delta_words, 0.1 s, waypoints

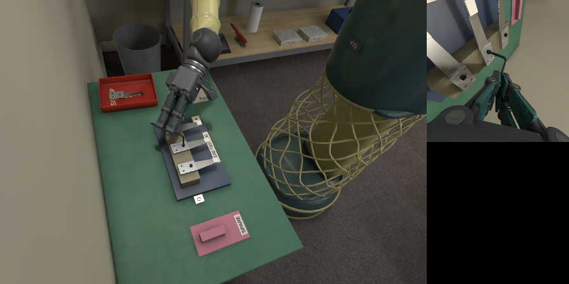R -64 503 398, -37 49 -79, -18 -87 -46, 3. Camera 605, 9 81 57, 99 -11 0

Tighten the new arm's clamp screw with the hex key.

R down 2 close 3
